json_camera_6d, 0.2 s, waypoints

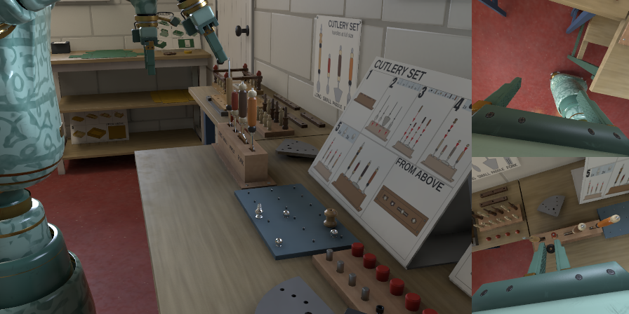R -36 -243 1137, 45 81 38, 22 31 -92, 17. L -258 -268 1422, 1 94 33, 24 32 -92, 110. Base. Camera 402, -1 -94 -33
{"right": {"position": [-0.036, -0.243, 1.137], "rotation": [0.866, -0.498, 0.040, 0.222, 0.311, -0.924], "gripper": 0.017}, "left": {"position": [-0.258, -0.268, 1.422], "rotation": [0.970, -0.087, 0.226, 0.242, 0.318, -0.917], "gripper": 0.110}, "base": [0.000, 0.000, 0.000]}

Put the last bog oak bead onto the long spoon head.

{"right": {"position": [-0.036, -0.265, 1.163], "rotation": [0.861, -0.506, 0.048, 0.233, 0.309, -0.922], "gripper": 0.000}, "left": {"position": [-0.258, -0.268, 1.421], "rotation": [0.970, -0.088, 0.226, 0.242, 0.317, -0.917], "gripper": 0.110}, "base": [0.000, 0.000, 0.000]}
